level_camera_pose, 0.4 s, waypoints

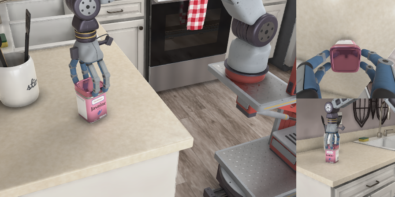R -170 510 854, -1 100 0, 71 1 -71, 76, tips 19 -47 147, 18 46 146, -18 45 146, -18 -47 146. Camera 626, 1 55 84, 100 -1 0
R458628463499600500571501429076t500500500i500500500m500500500r500500500

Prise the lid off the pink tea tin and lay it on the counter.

R458622463499600500571501429061t500507500i500487499m500487499r500516499
